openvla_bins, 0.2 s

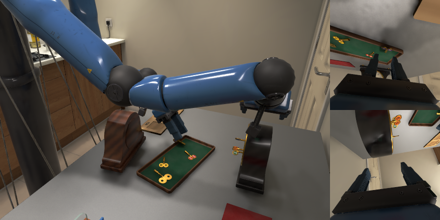R 269 2 656, 29 27 92, -92 -18 35, 86. L 54 82 848, 52 85 12, 44 -39 81, 37. Base. Camera 493, 0 -90 -44

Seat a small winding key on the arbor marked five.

128 128 128 128 128 128 234 128 128 128 128 128 128 101 128 128 128
